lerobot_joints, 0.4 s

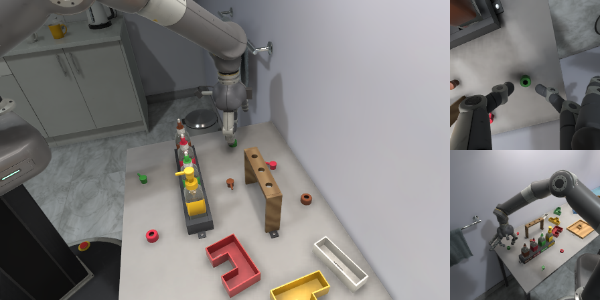R joints -54 58 26 75 -45 63 -51, 292 624 53, 0 -1 -100, -51 86 -1, 42, tips 0 -34 176, 30 123 158, 0 31 178, -30 125 157. Torso joints 703. Base. Camera 770 63 578, -53 57 -63, 77 63 -7
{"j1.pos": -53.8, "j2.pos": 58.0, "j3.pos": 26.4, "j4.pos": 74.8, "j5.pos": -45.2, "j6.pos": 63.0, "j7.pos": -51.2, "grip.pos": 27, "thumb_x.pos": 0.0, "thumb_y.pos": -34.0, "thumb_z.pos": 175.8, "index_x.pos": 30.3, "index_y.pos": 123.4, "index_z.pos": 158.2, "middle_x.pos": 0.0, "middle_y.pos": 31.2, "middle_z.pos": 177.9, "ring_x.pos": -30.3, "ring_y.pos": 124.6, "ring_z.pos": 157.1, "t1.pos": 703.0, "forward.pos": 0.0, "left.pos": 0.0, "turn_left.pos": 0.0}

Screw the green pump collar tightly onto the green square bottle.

{"j1.pos": -53.9, "j2.pos": 60.2, "j3.pos": 25.9, "j4.pos": 75.1, "j5.pos": -45.2, "j6.pos": 59.5, "j7.pos": -49.6, "grip.pos": 18, "thumb_x.pos": 0.0, "thumb_y.pos": -26.0, "thumb_z.pos": 175.7, "index_x.pos": 30.3, "index_y.pos": 125.1, "index_z.pos": 156.8, "middle_x.pos": 0.0, "middle_y.pos": 24.1, "middle_z.pos": 177.9, "ring_x.pos": -30.3, "ring_y.pos": 124.3, "ring_z.pos": 157.5, "t1.pos": 703.0, "forward.pos": 0.0, "left.pos": 0.0, "turn_left.pos": 0.0}
